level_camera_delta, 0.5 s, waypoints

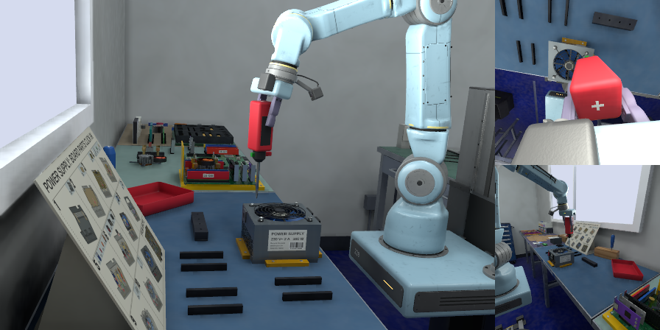R 54 128 1051, -20 97 -12, -52 0 85, 41. Base. Camera 411, 1 21 98, 100 -6 0

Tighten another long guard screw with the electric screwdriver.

R582500514500507500491
